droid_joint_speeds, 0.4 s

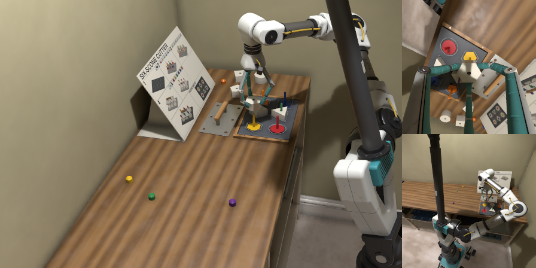R joints 151 48 -100 111 123 -101 49, 572 -206 119, 0 -1 -100, 97 25 0, 47, tips 0 -30 199, 26 15 199, -26 15 199. Torso joints 123. Base. Camera -120 1110 1074, 47 -66 -59, -84 -53 -7

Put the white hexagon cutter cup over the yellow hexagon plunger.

[-0.03, 0.01, 0.00, 0.08, -0.02, 0.05, 0.05, 0.81, 0.000, 0.000, 0.000, 0.000, 0.000, 0.000, 0.000, 0.000, 0.000, 0.000, 0.000, 0.000, 0.000]
